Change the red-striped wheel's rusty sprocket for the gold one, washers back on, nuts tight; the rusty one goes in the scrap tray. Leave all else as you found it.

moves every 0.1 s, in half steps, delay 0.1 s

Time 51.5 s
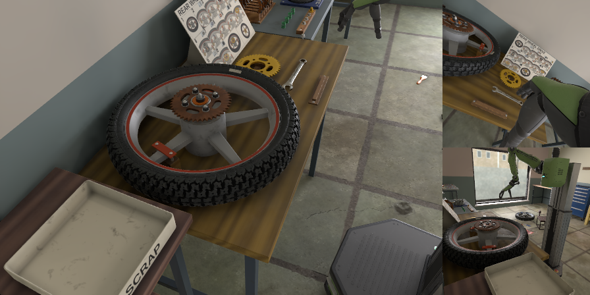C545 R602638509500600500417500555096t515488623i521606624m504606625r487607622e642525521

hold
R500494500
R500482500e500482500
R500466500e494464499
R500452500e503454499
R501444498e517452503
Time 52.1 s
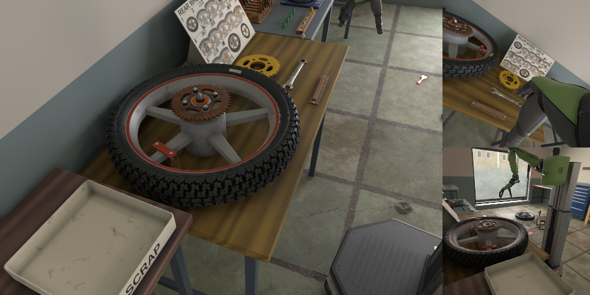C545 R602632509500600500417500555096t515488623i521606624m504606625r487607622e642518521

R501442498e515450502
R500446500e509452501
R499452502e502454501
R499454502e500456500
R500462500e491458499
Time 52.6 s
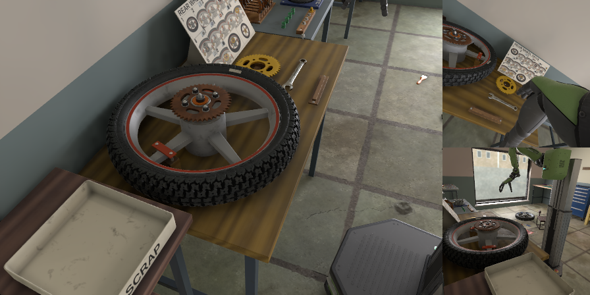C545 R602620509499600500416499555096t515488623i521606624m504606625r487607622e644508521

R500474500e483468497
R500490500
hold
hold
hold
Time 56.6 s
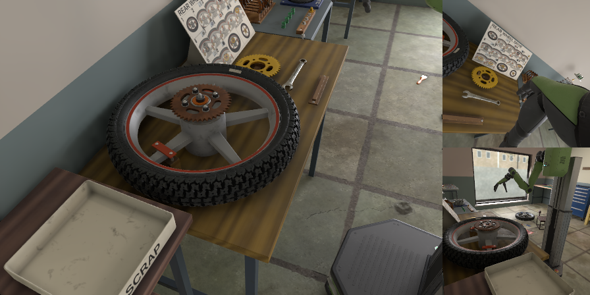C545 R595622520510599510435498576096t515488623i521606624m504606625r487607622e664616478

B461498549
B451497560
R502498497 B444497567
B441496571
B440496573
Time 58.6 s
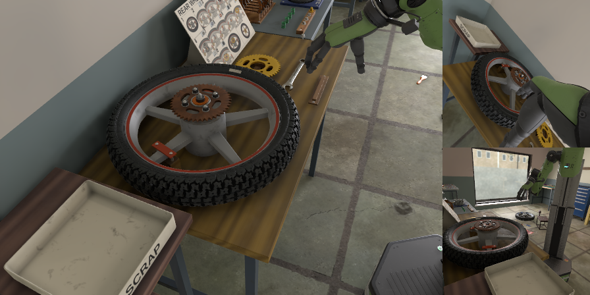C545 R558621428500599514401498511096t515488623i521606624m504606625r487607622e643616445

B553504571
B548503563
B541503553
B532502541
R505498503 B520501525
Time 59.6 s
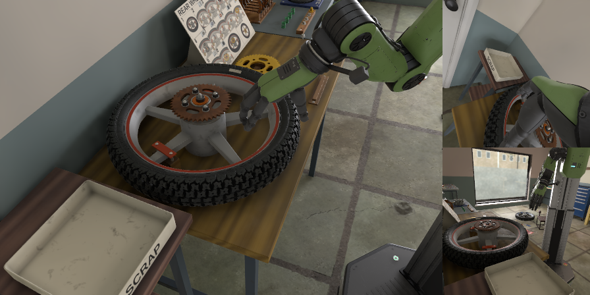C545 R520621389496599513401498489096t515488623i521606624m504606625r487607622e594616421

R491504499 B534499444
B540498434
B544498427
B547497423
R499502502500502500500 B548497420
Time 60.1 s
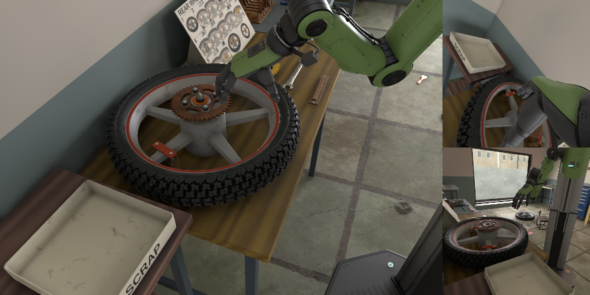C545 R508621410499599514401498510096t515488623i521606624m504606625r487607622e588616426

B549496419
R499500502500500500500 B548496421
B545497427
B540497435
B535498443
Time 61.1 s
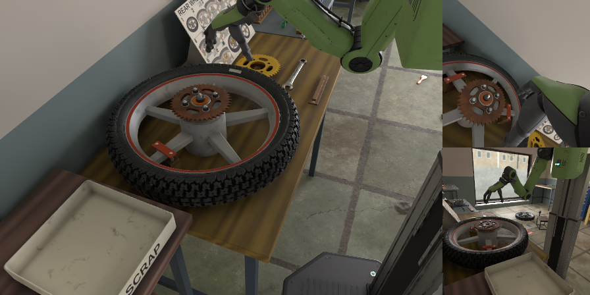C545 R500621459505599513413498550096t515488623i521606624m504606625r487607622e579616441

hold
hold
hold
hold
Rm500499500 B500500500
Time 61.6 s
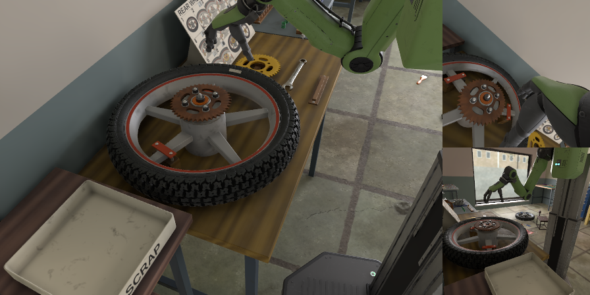C545 R500621458505599513413498550096t515488623i521606624m504606625r487607622e579616441

Ri498500500m500485500r500492501
Ri496500500m500453485r500462496
Ri495500500m501445465r502437471
Rm502458453r502446450
Ri498500500m502482464r503473454
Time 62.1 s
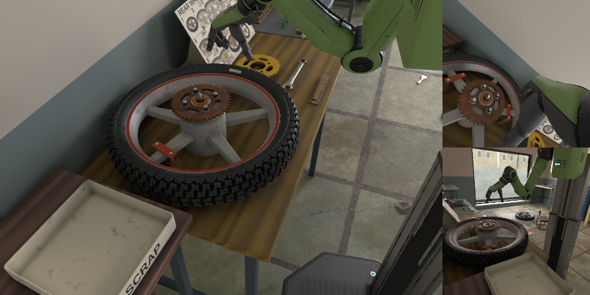C545 R500621458505599513413498550077t515488623i517605624m505553601r488553606e579616441

Rr501495473
hold
Rr500501495
R496506500500500500500t500508501i500492501
R490516501t500512501i500489501
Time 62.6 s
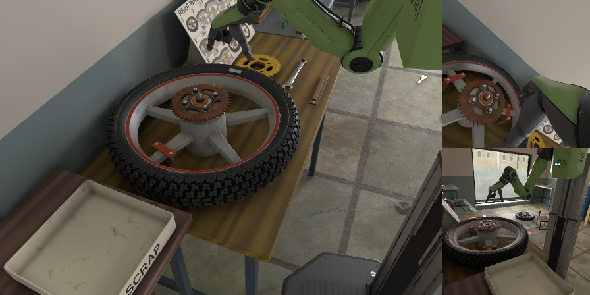C545 R500621458505599513413498550071t515488623i515605624m506543575r490540567e579616441

R483530504497500501500t500513501i500487501
R474544508497500501500t500513500i500487500
R469554509496500500500t500513500i500486500
R466556510494500501500t500513500i500487500
R471548508t500512500i500487500
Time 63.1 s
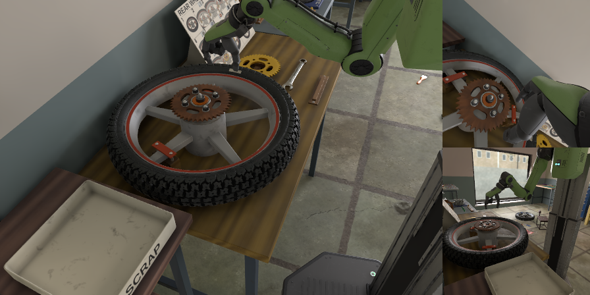C545 R493633460505599509413500550037t515511624i516581625m506543575r490541566e579616438

R480536506497500501500t500511500i500488500
R489522503t500509500i500488500
Rt500509500i500496500
Rt500507500i500496500
R500500500t501509498i501489497m500500499r500500499
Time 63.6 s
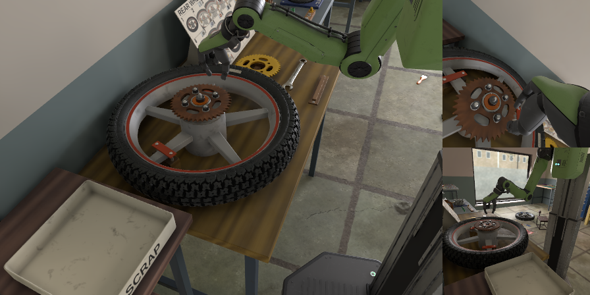C545 R490639461505600508413500550017t515524624i516568625m506543575r490541566e578617437

Rt500502500i500498500m500501500r500499500
R500498500499502502500t501509498i501492498m500500499r500500499
R500490500498506503500t499499501i499504502m500500501r500500501
R501484503497510505500t500510497i501491497m500500499r500500499
R497488505493516507500t499496501i499505501m500500501r500500501
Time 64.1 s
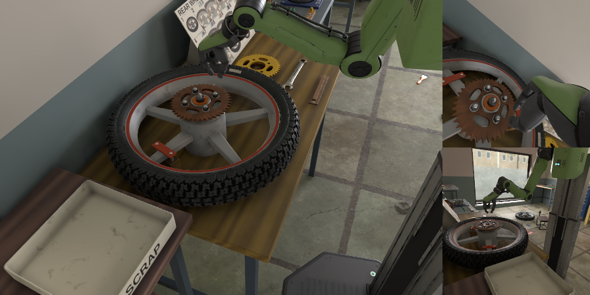C545 R490637461503600507415499552006t516532624i516562625m506543574r490540566e578617438

R495498509490520508500
R489510514489522510500
R481516519488524512500
R475522522487524513500
R472526523487522513500t500499500m500500499
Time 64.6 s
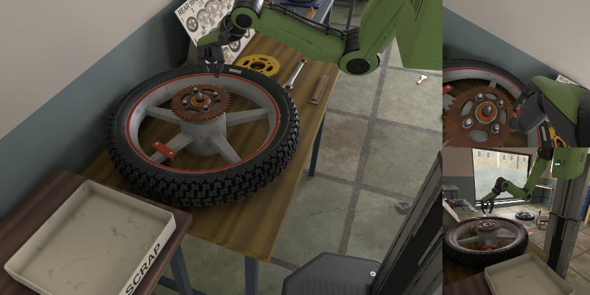C545 R487639464495600497426498568011t515529624i515565625m506543575r490540566e577616440

R471528520488520512500
R472526518488520512500
R478524510489516510500
R483518501491512506500
R489510498495506504500
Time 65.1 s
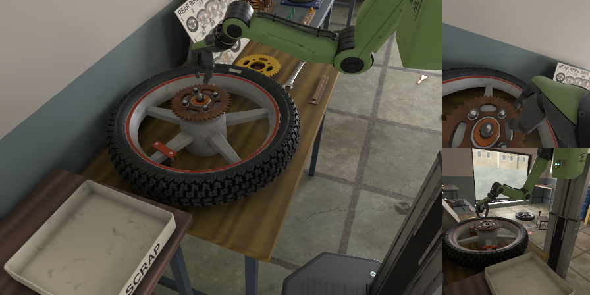C545 R479646468483598488440500580012t515528624i515565625m506544574r490540566e574615440

hold
hold
hold
R491508495496504507500
R483518489491506511500
R484524488492504509500
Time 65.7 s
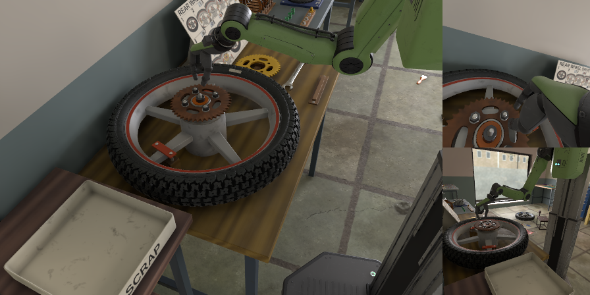C545 R478647467480597486442500581012t515528624i515565625m506544574r490540566e573615439

R489522491496502507500
R493518496
R498512499499500502500
R500506500
hold
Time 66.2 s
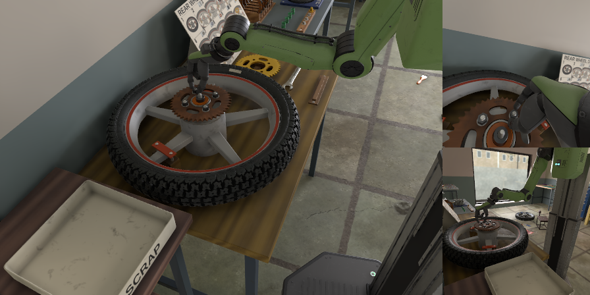C545 R475652465475595483443500582012t515528624i515565625m506544574r490540566e573616437

Rt500503500i500497500
Rt500504500i500496500
Ri500496500
Rt500503500i500496500
Rt500501500i499500500
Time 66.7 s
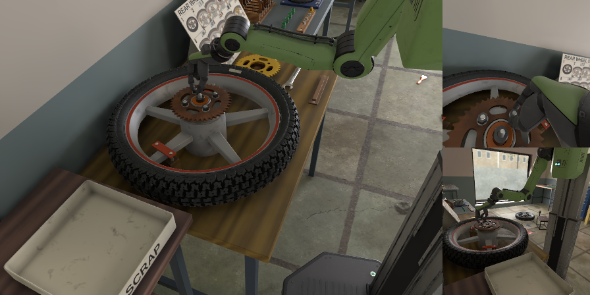C545 R475653465475595483443500582006t515532624i515562626m506543574r490540566e573616437

Rt500508498i501491497m500500499r500500499
R500500500t502518493i504481492m500500497r500500497
Rt503526489i505473488
Rm500500497r500500497
Rm500500497r500500497
Rm500500497
R498498499505494496500m500500497r500500497
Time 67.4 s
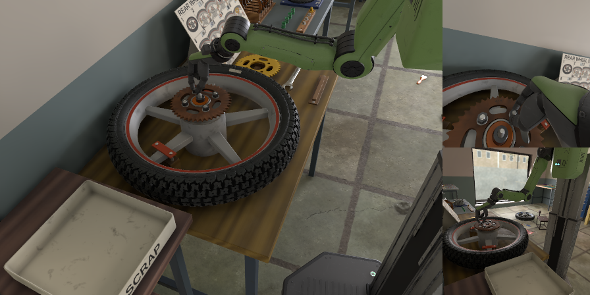C545 R475653465475595483443500582002t515534623i517560625m507544570r490540562e573616437

R497498498509486489500
R497498498510484487500m500500497r500501497
R497498498510482487500
R497498498509482489500m500500497r500501498
R497498498509484489500
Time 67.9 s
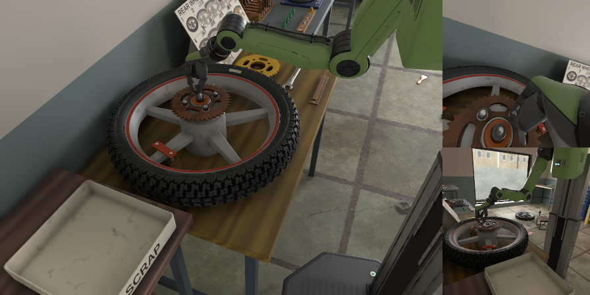C545 R475653465485598487434500576003t515534624i517560625m507544566r490541558e571615437

R497498498510484492500m500501498r500501498
R498498496510482492500
R498498496510482492500
R497500498510484492500
R498500496509484494500
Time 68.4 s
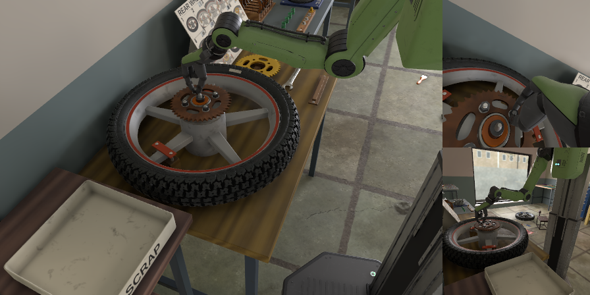C545 R475653465495600495422500563003t515534624i516560625m507545563r490542556e567615436

R498500496509484494500
R498500496510482492500
R499500497510482492500
R499500497510484495500
R499500497509484496500
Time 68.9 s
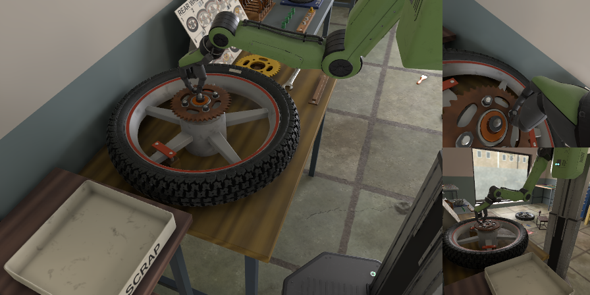C545 R474653465502600503414500551003t515534624i516560625m507545563r490542556e566615436

R499500497510484495500
R499500497510482495500
R499500497510482495500
R499500497509484496500t503519493i502481493r500501500
Rt501507498i501493498r500501500
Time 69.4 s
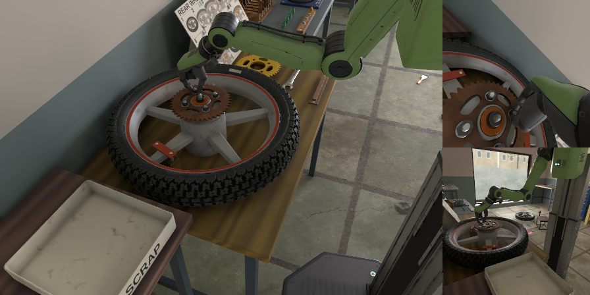C545 R474653465505599512407500537003t515534624i516560625m507545563r490542556e566615435

R500498500500500500500t500499500i501501500r500499500
R500498500497504501500t500498500i501502500r500499500
R500498500496506502500t500501500i500499500
R500488500495510504500t500499500i500500499
R502478501493514503500t500498500i500502500
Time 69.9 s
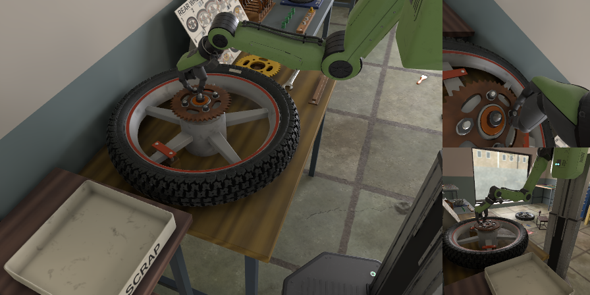C545 R474652465505599513407499536007t515532624i516562625m507545563r490542556e566615435

R506472501491518506500t500497499
R516470501490522508500t500497500m500499504r500499504
R530470497488526509500i499501500m500499507r500499505
R542472497488528509500i499501500m500498507r500499505
R551478497488528512500t500499501i499501500m500498504r500499506
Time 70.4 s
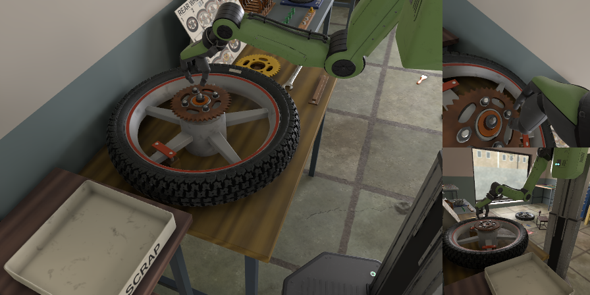C545 R477645464500600504415498552010t515529624i516564625m507544567r490541559e569615437

R555484494488530512500m500499503r500499505
R555496494486530510500
R551506494485528512500r500500502
R542514493485524512500m499501502
R529518495486522510500
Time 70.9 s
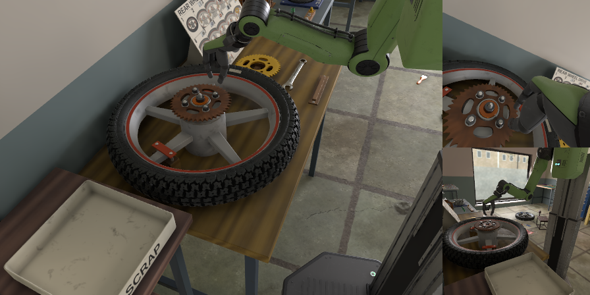C545 R491643463488599493432497573011t515528625i515565625m507542572r490540565e585617439

R509520496488516509500
R495518497491512506500m500501501
R492512497493506503500
hold
hold
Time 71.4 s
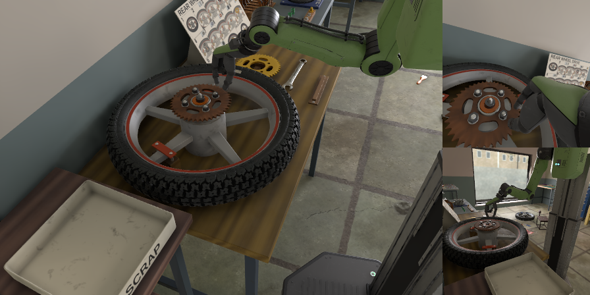C545 R493647461480597486443500582012t515528625i515565625m506543574r490540566e590617439

hold
R490508494497500505500
R481518486494502510500
R481522486494502510500
R487522490496500507500
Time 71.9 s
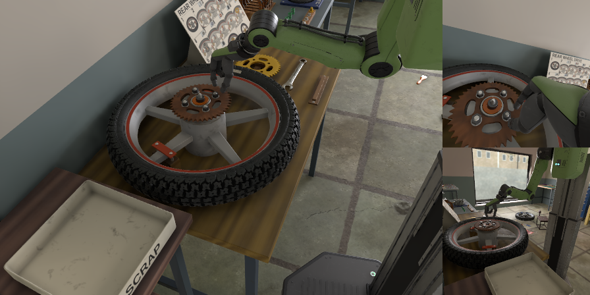C545 R491649460476596484443500582012t515528625i515565625m506543574r490540566e589618437

R494516494498500503500
R499512497499500502500
R500506500
hold
hold
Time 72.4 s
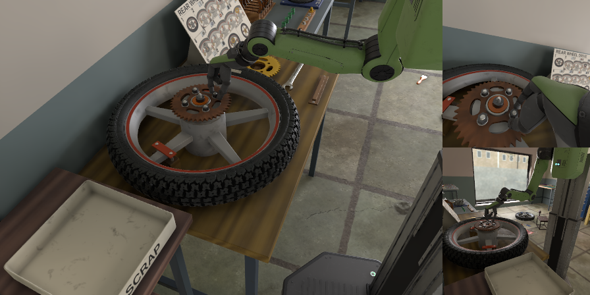C545 R490653458473595482443500582012t515528625i515565625m506543574r490540566e590618435

Rt500506500i500496500
hold
Rt500506500i500496500
Rt500506500i500495500
Rt501505498i501495499
Rt502516494i503485495m500500498r500500498
Rt503525489i504476489m500500497r500500497
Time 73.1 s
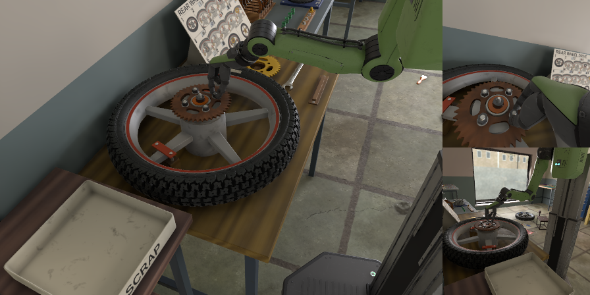C545 R490652459473595482443500582004t515533625i515562626m506543574r490540566e590618435

Rt503528488i504474488m500500497
Ri502474487m500500497r500500497
Rt506526489i499474487m500500497r500500497
R498498499502496497500t508526489m500500497
R498498499508490491500i502474488m500500497r500500497
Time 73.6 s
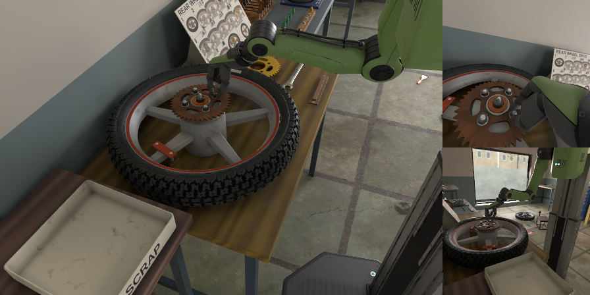C545 R489653458474595482443500582001t511536624i518560625m506544569r490540561e589618435

R498498499510484487500
R498498499510484487500t509527488m500500497r500501497
R498500499510484487500
R497500498509482489500i505475488m500500497r500501498
R497498498511482490500
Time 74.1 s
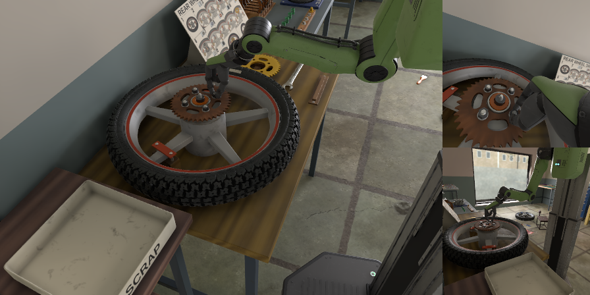C545 R489653458485598487434500575002t516535624i516560625m506544565r490541558e586618435

R498498496510484492500
R498500496510484492500t503528488m500501499r500502499
R498500496510484492500
R498498496510482492500
R498500496510482492500
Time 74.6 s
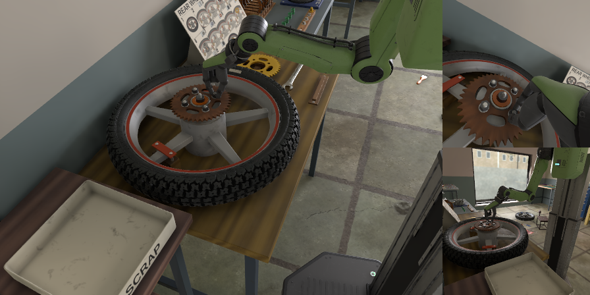C545 R489653458495600495422500562003t517535624i516560625m506545563r490543556e583618434

R498500496510484492500
R498500496509484494500
R498500496510484495500t502527488i505474488
R498500496510482495500
R499500497510482495500
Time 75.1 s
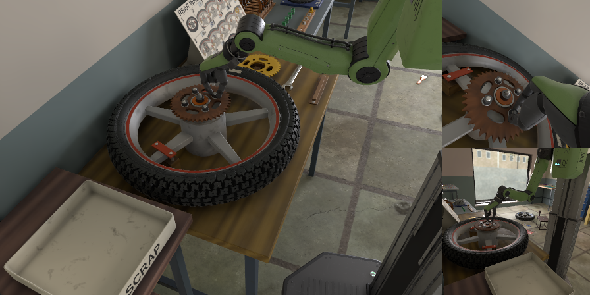C545 R489653458501600503414500550003t517535624i516560625m506545563r490543556e581618433

R499500497510484495500
R499500497509484496500
R499500497509484496500t501527488
R499500497507488497500t500514495i502486495
Rt501500500i500499500
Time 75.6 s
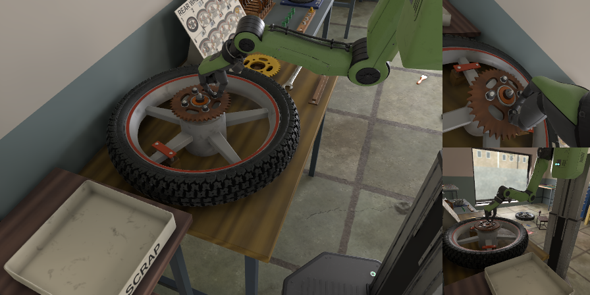C545 R489652458504599512407499536003t517535624i516560625m506545563r490543556e581619432

R500500500498502499500t501499500i500501500
R500498500497506501500t501498500i500503500
R497498501497506501500t500500499i500500499
R496500502497504501500t500499500i500501500
R493500503499504502500t499488500i500510500m500499504r500498504
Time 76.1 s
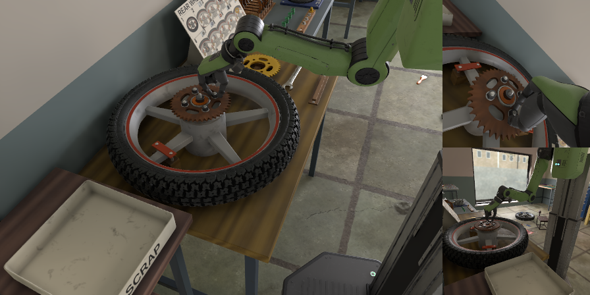C545 R489652458505599511407500537007t517532624i515563625m506545563r490543556e580618432

R491498504499504502500t499479500i500516501r500499505
R491498504497504501500t498480499m500499508r500499505
R491500504497504501500t499491500m500500506r500499506
R493500503497504501500t499500500m500500506
R493500503499504502500r500499504
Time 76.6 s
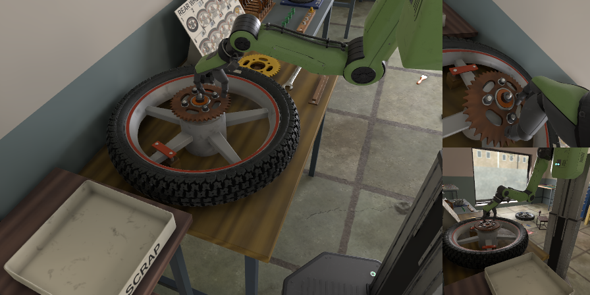C545 R487652459504599510408500540034t515512624i515578626m506543570r490541562e578618433

R493498503m500500502
R495498504500502500500t500501500m500500501
R496500507
R497500517503500499500
R494500522504500498500
